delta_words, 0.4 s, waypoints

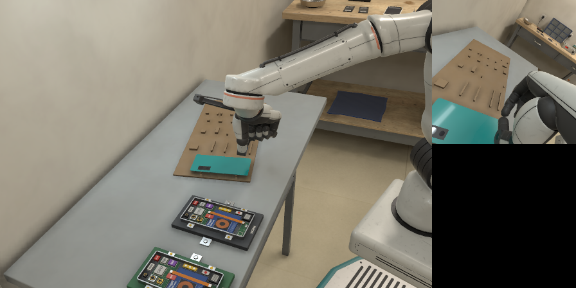R 48 645 897, -8 100 4, 37 -1 93, 0, tips 24 54 155, 26 79 157, 9 63 97, -14 58 87, -30 57 78. Base. Camera 706, -3 57 82, 100 5 0

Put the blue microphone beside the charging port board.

R left 12 down 3 near 98 tipnear 1 cw 2t500503498i500498498m500500500r500500500l500500501 B500500500
